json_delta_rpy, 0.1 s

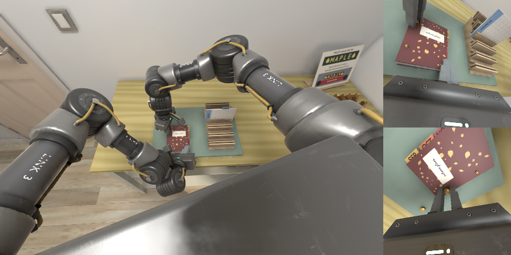R 508 -48 842, 0 0 -100, -78 63 0, 15. L 383 -100 842, 69 -49 -53, -40 -87 29, 0. Base. Head -20 57. Camera 115 -24 1454, 51 -19 -84, -34 -94 0

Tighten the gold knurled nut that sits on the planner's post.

{"right": {"rotation": {"roll": 0.0, "pitch": 0.0, "yaw": -0.9}, "grip": 0.06}}
